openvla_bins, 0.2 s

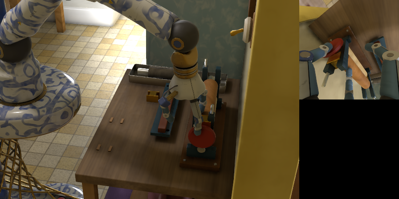R 106 50 1200, 11 78 61, -32 -56 77, 85, tips 0 -52 147, 43 25 147, -43 25 147. Base. Camera 840, 0 -84 -55

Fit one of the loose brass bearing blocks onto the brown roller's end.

128 122 121 128 128 128 149 128 129 128 128 128 128 128 128 128 128 128 128
